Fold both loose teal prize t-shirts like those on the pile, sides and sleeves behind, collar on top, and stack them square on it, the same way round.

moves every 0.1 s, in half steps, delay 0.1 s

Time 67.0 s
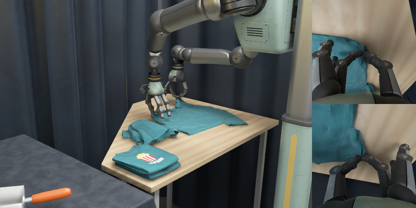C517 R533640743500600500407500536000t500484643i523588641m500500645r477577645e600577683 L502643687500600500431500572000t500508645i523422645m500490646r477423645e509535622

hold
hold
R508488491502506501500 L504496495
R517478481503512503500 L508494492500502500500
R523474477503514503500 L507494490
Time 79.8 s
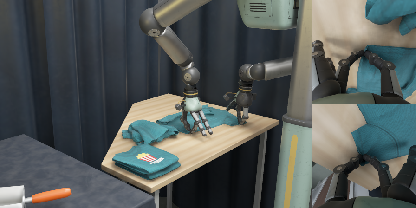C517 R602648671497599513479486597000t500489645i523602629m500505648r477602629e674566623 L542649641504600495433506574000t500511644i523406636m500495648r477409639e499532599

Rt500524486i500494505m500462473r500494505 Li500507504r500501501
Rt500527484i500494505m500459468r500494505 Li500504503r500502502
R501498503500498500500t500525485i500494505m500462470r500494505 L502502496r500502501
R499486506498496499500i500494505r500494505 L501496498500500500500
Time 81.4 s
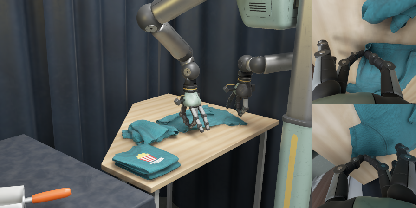C517 R601640675497599510471490595000t500492643i523580644m500503646r477581644e677566632 L541643642502600497433504574000t500511644i523411640m500495648r477419644e497529600

R502502496498504499500t500480502i500518488m500524502
R502504494496504498500t500482502i500513491r500513490 Lr500501500
R502504496496506500500t500489501i500508494
R502504496496506500500i500505496m500504500
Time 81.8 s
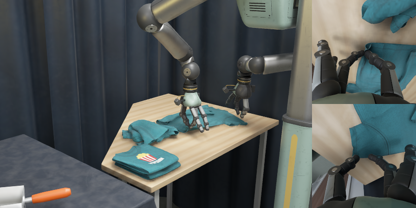C517 R601641675498600508474492596027t500477644i523598633m500522647r477599632e676567631 L541643642502600497433504574000t500511644i523411640m500495648r477422645e497529600

R502504494496506498500
R502504496498506499500t500500501
R502504496498504499500m500499500
R502504496496504498500t500501500
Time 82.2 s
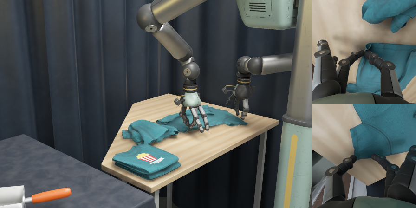C517 R601642674499600505479495598036t500472645i523602629m500526647r477602629e674567628 L541643642502600497433504574000t500511644i523411640m500495648r477422645e497529600

R502504496498506499500
R502502496498504499500t500501500
R502502496498504499500t500501500m500499500
R501510498t500501500
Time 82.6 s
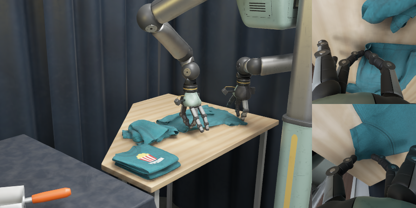C517 R601643673500600503482497598034t500473645i523602629m500525647r477602629e672567627 L541643642502600497433504574000t500511644i523411640m500495648r477422645e497529600

R501522498
R501528498
R501526498
R501518498
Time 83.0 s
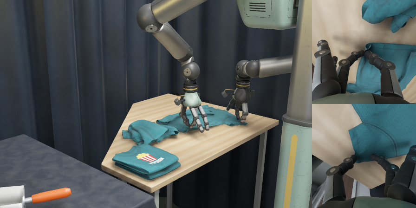C517 R601648673500600503483497598033t500474645i523602629m500524647r477602629e667567621 L541643642502600497433504574000t500511644i523411640m500495648r477422645e497529600

R503508499
hold
hold
R501506503t500501501m500498500
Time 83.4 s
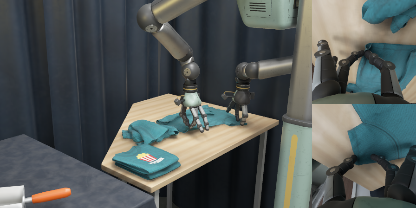C517 R601649673500600503483497599032t500474644i523602629m500524647r477602629e667567620 L541643642502600497433504574000t500511644i523411640m500495648r477422645e497529600

R500504504t500504500m500495500
R501504507
R501506507t500505500m500495500
R500504504500500500500t500504500m500495500
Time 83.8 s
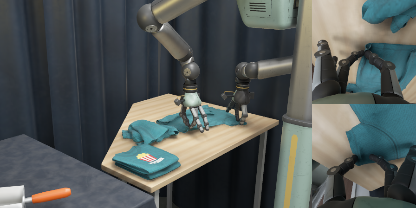C517 R601649674500600503483497598025t500477644i523602629m500519646r477602629e666567621 L541643642502600497433504574000t500511644i523411640m500495648r477422645e497529600

R500504504t500504500
R501504507t500504500m500496500
R501504507t500504501m500496501
R499504506m500497501
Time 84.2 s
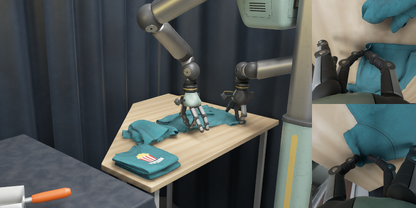C517 R601649676500600503483497599017t500480644i523602629m500515646r477602629e665568621 L541643642502600497433504574000t500511644i523411640m500495648r477422645e497529600

R500504504t500504501m500497501
Rt500505500m500496500
Rt500505500m500496500
R502506501506500502500t500505500m500495500
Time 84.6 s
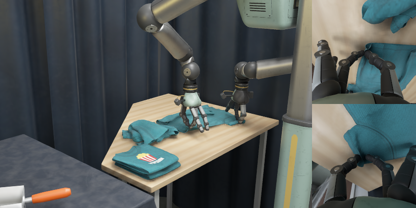C517 R601649676500600503483498599010t500484645i523602629m500511646r477602629e665568621 L541643642502600497433504574000t500511644i523411640m500495648r477422645e497529600

R503506499510500502500t500505500
R503506499513500501500t500505500m500495500
R504506502513500501500t500505500m500494500
R503506503t500505500m500494500
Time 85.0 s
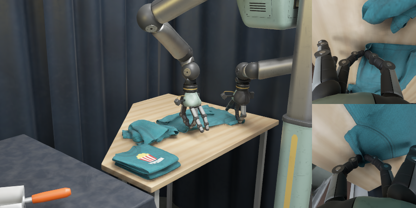C517 R601649676499600510483490598002t500487645i523602629m500507647r477602629e668567621 L541643642502600497433504574000t500511644i523411640m500495648r477422645e497529600

Rt500505500m500494500
Rt500504500m500493499
Rt500512495i500498502m500482491r500498502
R503506503502498501500t500523488i500495504m500467478r500495504
R499492506502494501500t500530482i500494505m500458467r500494505 L498494504
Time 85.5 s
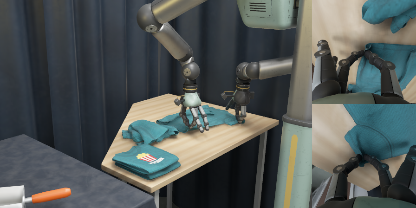C517 R601648676499599510483490598000t500487646i523602630m500505648r477602630e668567621 L541643642502600497433504574000t500511644i523411640m500495648r477422645e497529600

R497476507502492501500i500494505r500494505 L495490507
R494462508500488500500i500494505r500494505 L492488508
R493460510500486500500i500494505r500493505 L491488507498500499500
R487464514500482500500i500493505r500493505 L490490509
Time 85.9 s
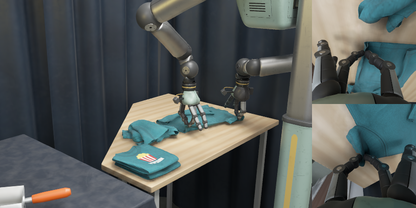C517 R599642679497599511474489596000t500488645i523594637m500505648r477593637e673568630 L539641644503600497433504574000t500511644i523411640m500495648r477422645e497527600

R481466518498478499500r500493504 L488492512499500497500
R475468526498472499500r500493504 L485496515
R465470535498466499500i500498501r500493504 L482498516498500499500
R458474543498464499500i500497501r500493504 L482498516498500499500
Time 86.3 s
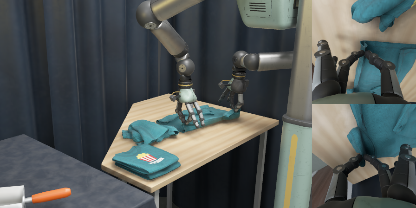C517 R594635685496600509455490589000t500488645i523589640m500505648r477585642e672570639 L536641647504600495433506574000t500511644i523411640m500495648r477422645e497526601

R455480548498464499500i500497502r500494503 L481498518499500497500
R453490547498462499500i500496502 L481500518497500497500
R456500546500462500500i500495503 L482500516
R460510542499466502500i500498501r500498501 L483500514498500499500
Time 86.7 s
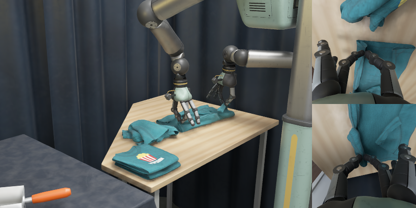C517 R584633695495600506431492572000t500488645i523584643m500505648r477579645e659574642 L531641652506600494433509574000t500511644i523411640m500495648r477422645e498525604

R463518541499468502500i500498501 L485504513498500499500
R467520536502470501500 L488508512
R470522533502474501500i500498501 L489510510499500497500
R475524526502478501500 L490510509
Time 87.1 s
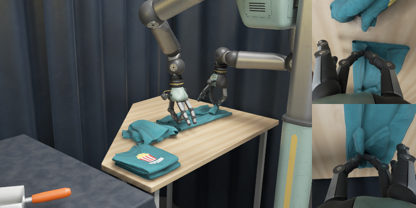C517 R576637704493600505417492555000t500488645i523582644m500505648r477578645e646575642 L528642655507599492433511574000t500511644i523411640m500495648r477422645e500526606

R478524521500480500500 L491512507498500499500
R481524518500484500500i500499500 L493512506
R485524513502486501500 L493508506
R492514508502492501500i500499500 L497504503500500500500
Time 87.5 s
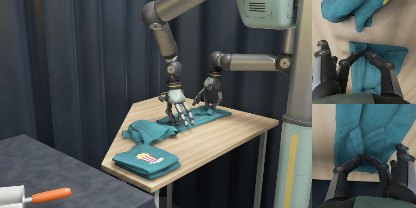C517 R571643708493600504410492543000t500488645i523581644m500505648r477578645e640575643 L526645657508599491434512574000t500511644i523411640m500495648r477422645e502527608

Ri500497501
hold
L501498498
hold
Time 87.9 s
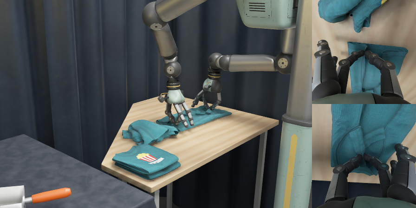C517 R571644709492600504410491543000t500488645i523578645m500505648r477578645e639575644 L526645657508599491434512574000t500511644i523411640m500495648r477422645e502527608

hold
R495500502 L497500503
R487502505t500523487i500504498m500467476r500504498 L495502507t500479489i500498498m500532477r500496498
R482500507t500507495i500515492m500489491r500514492 L495502507t500494496i500496497m500510491r500485492
R482500507t500493499i500518489m500510498r500519488 L492500508t500508500i500489492m500490498r500477486
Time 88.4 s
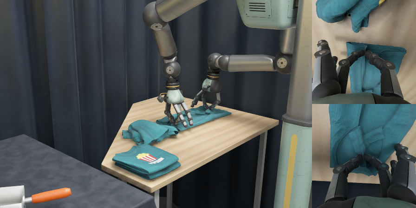C517 R569644710492600504410492543000t500488645i523580644m500505648r477580645e637575645 L525646658508599491434512574000t500511644i523411640m500495648r477420644e503527609

R478498510t500489500i500517489m500515499r500514491 L492498509t500512501m500485499r500482489
R476498509t500488501i500513491m500517500r500513491 L489498510t500514502m500483501r500488491
R479498508t500492501m500511501r500508494 L488498512t500508501i500495496m500490501
R486498507t500497501i500504496m500503501r500506495 L485498513t500503501i500496497m500497501
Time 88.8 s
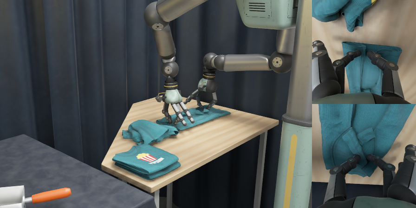C517 R564644712492600504410492543022t500479645i523600631m500519646r477598633e633575649 L523646660508599491434512574022t500520645i523403634m500481646r477399631e504527611

R494494504501504503500 L488496512i500496496
R501490503501510503500t500501500i500503498 L492496509i500496496
R506486502503512503500 L495494507500500500500m500501500
R506482507503512503500 L501488503498500499500
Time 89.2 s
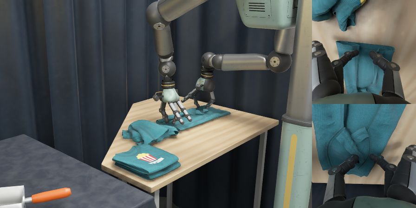C517 R563643714491600505412490547025t500478645i523601631m500520647r477602629e633575648 L520645663508599491434512574025t500522645i523402633m500480647r477398630e506527613

R506482507501512503500i500501499 L504480500
R505482509501512503500 L507476499
R508486508503512503500 L508478497499500497500
R509490508503512503500 L509484495
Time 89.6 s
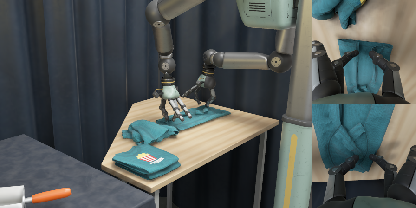C517 R564640716489599507417487555024t500478645i523603629m500520647r477602629e634575648 L521641664508599490434513574024t500522645i523402633m500480647r477398629e504524613

R514492508501512503500 L509488493498498499500
R517494505502510501500 L509492493498500499500
R520494504502510501500 L512494492499500497500
R523494503501508503500 L515494491499500497500
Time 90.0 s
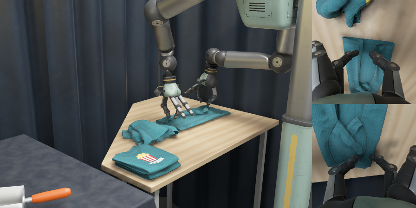C517 R567638717489599510422485561024t500478645i523602629m500520647r477602629e636575647 L523639663510599489434515573024t500522645i523402633m500480647r477398629e503524612

R525496502501508503500 L515496491498500499500
R525498502502508501500 L513498490498500499500
R523498503502508501500 L515498491
R521498502502506501500 L512498492498500499500
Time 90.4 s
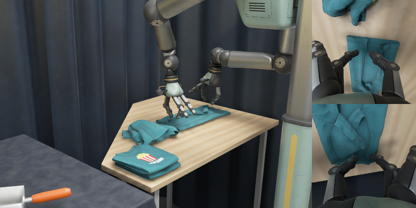C517 R572638719488599511427483566024t500478645i523602629m500520647r477602629e638575644 L526639661511599488434516573024t500522645i523402633m500480647r477398629e503524611

R513498501 L507498494
hold
hold
hold
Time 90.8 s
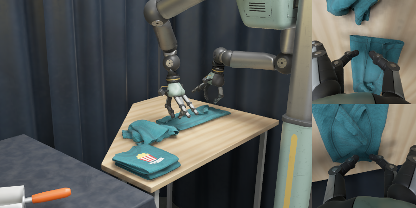C517 R574638719488599512428483567024t500478645i523602629m500520647r477602629e638575643 L527639660511598487434517573024t500522645i523402633m500480647r477398629e503524612

R509504493497502497500 L496504505504500502500
R518512488493506495500 L489510510507500505500
R521520487492508492500 L486516511509500508500
R518524488491508492500 L488520512511500509500
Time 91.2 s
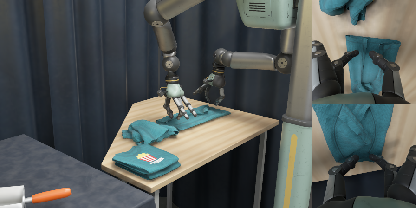C517 R577640717492599508430488570024t500478645i523602629m500520647r477602629e639575644 L525641663508599491433512574024t500522645i523402633m500480647r477398629e504525611

R515528491491506492500 L491526507509500510500
R509530493492506492500 L495528502509500508500
R506530496496504494500 L500528500
R501526498 L501524498
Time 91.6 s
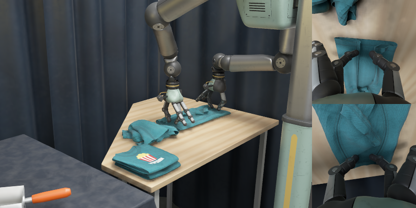C517 R580647716498600503433496574024t500478645i523602629m500520647r477602629e638575647 L523647664503600497433504574024t500522645i523402633m500480647r477398629e505528610

R501516498 L501514498
hold
hold
Rt500498501
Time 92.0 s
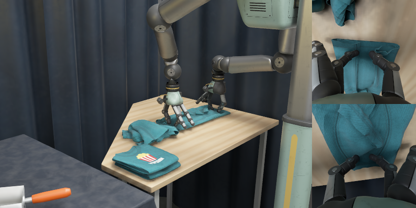C517 R580648716498600503433497574023t500479644i523602629m500520647r477602629e637575647 L523648664502600498433503574023t500521645i523402633m500480647r477398629e506529610

L501504498500502500500
R505506493500506500500 L497504503500506500500t500501500
R512506488500510500500 L492504508498510499500
R513506484502512501500 L490504513498512499500
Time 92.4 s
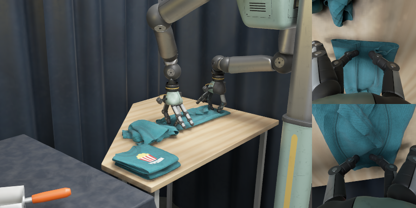C517 R580648715499600502435497576022t500481644i523602629m500520647r477602629e637575646 L523649665502600497436504577023t500520644i523402633m500480646r477398629e506529612

R515506480502514501500t500496502 L487504514500514500500
R518506477500516500500t500494502e502500479 L487504514500516500500t500503501
R520506474500518500500t500493503 L488504512499518502500t500504501
R520506469500520500500m500500499 L488504517502520501500
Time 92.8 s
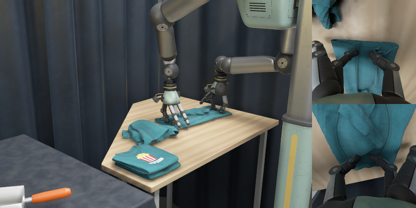C517 R583648711498600503445496583021t500482644i523602629m500520647r477602629e639575643 L520649668502600497446504584023t500520644i523402633m500479646r477398629e509528615

R523506466500522500500t500492503 L489504519502522501500
R526506461498524499500t500491503 L490502522500524500500t500504501
R525506457500526500500 L491502525500526500500t500504502
R526506450500530500500t500490503m500500501 L491504525500528500500t500504502
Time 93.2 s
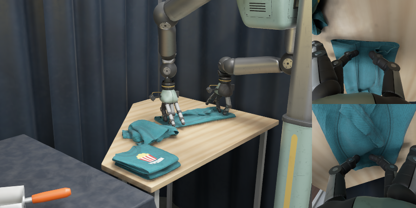C517 R588648704499600504461496592021t500481644i523602629m500520646r477602629e644575637 L518649673501600497461504592024t500521644i523402633m500479646r477398629e513527620

R527506442500532500500t500490503 L494504524500530500500
R522506433500532500500t500490503 L493502521500532500500
R515508430500532500500t500490503 L493502517500532500500t500505502
R508508451501520498500 L494504508500520500500
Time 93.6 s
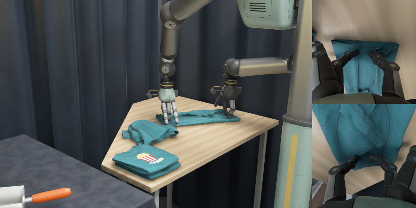C517 R592648692499600504484496599023t500480645i523602629m500520647r477602629e649573629 L516649678500600496484504599024t500521645i523402633m500480647r477398629e519527624

Rt500489503 L499504502500508500500
Lm500501500
L501504498
Lt500505501
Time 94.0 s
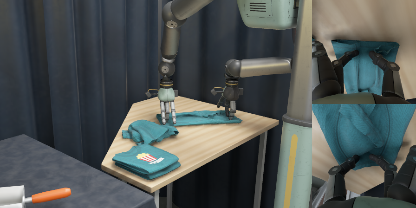C517 R592648690500600504487496599023t500479645i523602629m500520647r477602629e650573629 L516649678500600497487503599023t500521645i523402633m500480647r477398629e520527625

R502508494500500500500t500489502
Re511500496
Rt500489502e525498502
Re529496504 Lt500505502
Re526496500
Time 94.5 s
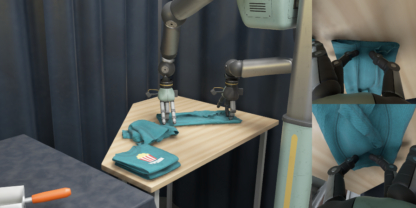C517 R592648690500600504487496599025t500477645i523602629m500520647r477602629e655573631 L516649678500600497487503599024t500522645i523402633m500480646r477398629e520527625

Re524498500
Re522498501
Rt500492503e519496502
Re517496501
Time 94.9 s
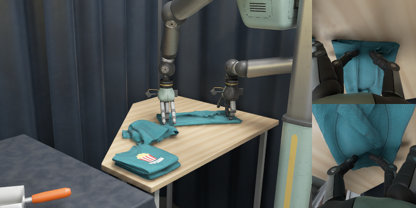C517 R592648690500600504487496599026t500477645i523602629m500520647r477602629e660573633 L516648678500600497487503599024t500522645i523402633m500480646r477398629e520527625

R501508494t500493503e516496503
R501508468499512502500e529494504 L498504499500510500500e511512500
R500508430499526502500t500494502e540490502 L494504504500526500500e516514503
R498508410500534500500e542490509 L493504501498534499500m500500501
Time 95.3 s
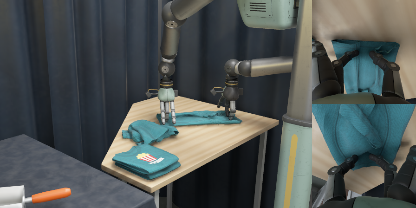C517 R592648686500600503493497600025t500477645i523602629m500520647r477602629e666571634 L516649679500600497493503600024t500522645i523402633m500480646r477398629e520528624

R493508401502536501500t500494502e534494521 L494504499498536499500e517510505
R487508400502536501500e521498531 L494504499498536499500
R483508403500536500500t500494502e506502535 L496504498498536499500t500504501
R480508411500534500500 L498506499500534500500e509508500
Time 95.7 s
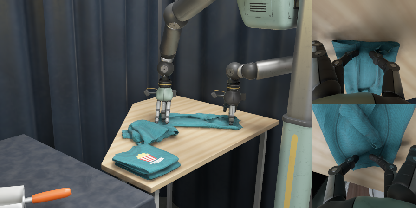C517 R589648665500600504520496598024t500479645i523602629m500520647r477602629e671571640 L514648680499600497520503598024t500522645i523402633m500481647r477398629e522528626

R480508415501532498500 L503506499500532500500
R479506423501530498500t500493502 L505504498498530499500m500499500
R479506432500528500500 L508504501498528499500e517510505
R480506441500526500500 L512504503500526500500e517512505
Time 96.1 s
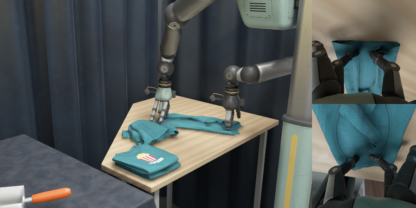C517 R584648649501600503543496590023t500479645i523602629m500520647r477602629e666573646 L514648681498600497543503590024t500522645i523402633m500480647r477398629e523529626

R480506450501522498500 L514504504500524500500e519508506
R482506457501520498500 L515504506498522499500e526508509
R485506463500518500500 L514504508498520499500e528508510
R487506470500516500500t500492502 L516504509500518500500t500503500e526510509
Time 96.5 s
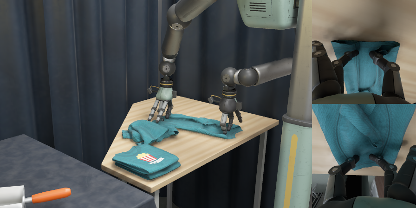C517 R579649640502600503557497582023t500480645i523602629m500520647r477602629e659574647 L516648683498600497557504582025t500522645i523402633m500479647r477398629e526529627

R487506475501516498500 L517504507500516500500e527510507
R486506477501514498500 L515506506498514499500m500501499e533508510
R488506482501512498500 L515504506498512499500t500503501e532508512
R495504487501508498500 L513504506500510500500t500504501e522510505
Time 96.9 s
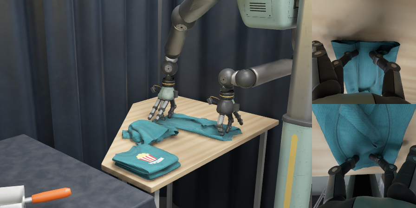C517 R576649635502600502566497575023t500479644i523602629m500520647r477602629e654575646 L518649685497600497566504575024t500522644i523402633m500480646r477398629e531530629

Lt500499500i500496497m500505499e513508501
R500506496t500492502 Lt500496499i500499499m500510497r500503502
Lt500492498i500503502m500515495r500506505
Li500507505m500510497r500506505
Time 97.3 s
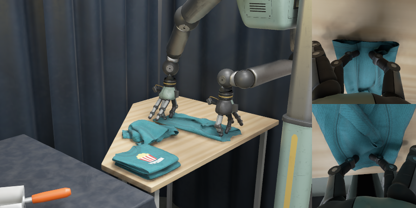C517 R576649634502600502568497573024t500479644i523602629m500520647r477602629e653575646 L519649686497600498569504572019t500520644i523400632m500483645r477398630e532531629

Lt500496500i500506505m500504500r500506505
Lt500499501i500507505m500498502r500506505
Li500507504r500507505
Li500502501m500497502r500503502
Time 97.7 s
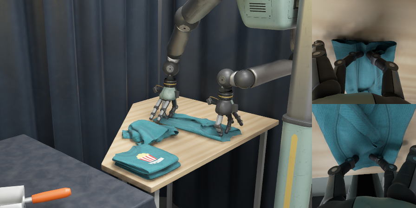C517 R576649634502600502568497573024t500478644i523602629m500520647r477602629e653575646 L520649686497600498569504572005t500514643i523408638m500491644r477406637e532531630

Lt500501501i500501501r500499499
Lt500502501i500498499m500498501
Li500498498m500498501
Lt500502502i500496497r500498498
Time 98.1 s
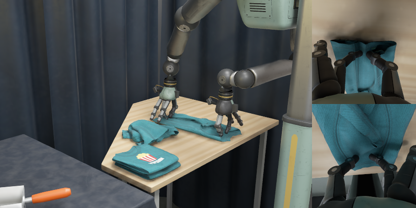C517 R576649634502600502568497573024t500478644i523602629m500520647r477602629e653575646 L520649686497600498569504572007t500514643i523410639m500489645r477407637e532531630

Rt500493503e506498502 Li500494496m500498501r500497498
Re511498509 Li500494496m500498501r500496497
Li500496497
Re509500508 Lr500497497
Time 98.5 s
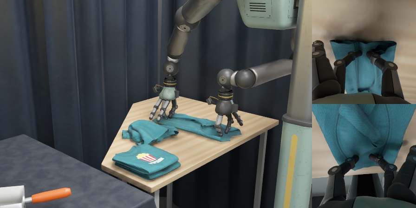C517 R576649634502600502568497573024t500479645i523602629m500520647r477602629e655575648 L520649686497600498569504572009t500514644i523404634m500488646r477403634e533531630

R502502496t500489502m500504500 Lt500503501i500498498m500498500
R502496496t500488502 Lt500507501i500497497m500493500r500493494
R500490496500500500500t500489501 Lt500510501i500495496m500489501
R500482496 Lt500511502m500489501r500493494
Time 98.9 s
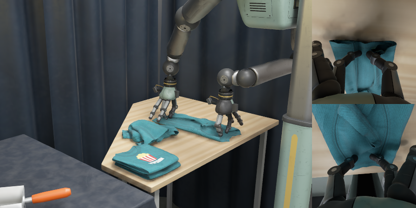C517 R576648634503600503568496573034t500472646i523602629m500523647r477602629e656575651 L520649686497600498569504572012t500515643i523401632m500485646r477403634e533531630

R498474499500496500500t500499500 Lt500512502m500491501r500496496
R497470503497492501500t500505499 Lt500512502m500493500r500497497
R496472505497490503500t500506499 Lt500512502m500495500
R496474505497488503500t500506499 Lt500512502r500496496
